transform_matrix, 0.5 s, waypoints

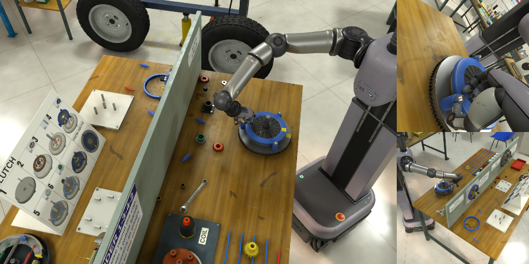R 472 -248 75, -4 2 -100, -96 28 4, 12, tips 14 22 91, 14 57 91, 5 36 61, -8 34 53. Base. Camera 1164 490 1244, -34 -53 -78, -84 54 0
matrix: -0.283 -0.958 -0.042 0.472 -0.959 0.282 0.017 -0.248 -0.004 0.045 -0.999 0.075; gripper: 0.012; thumb: 0.014 0.022 0.091; index: 0.014 0.057 0.091; middle: 0.005 0.036 0.061; ring: -0.008 0.034 0.053
base: 0.000 0.000 0.000

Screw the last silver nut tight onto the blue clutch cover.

matrix: 0.815 -0.578 -0.029 0.471 -0.579 -0.814 -0.039 -0.251 -0.001 0.048 -0.999 0.075; thumb: 0.015 0.022 0.091; middle: 0.005 0.037 0.062; ring: -0.008 0.034 0.055
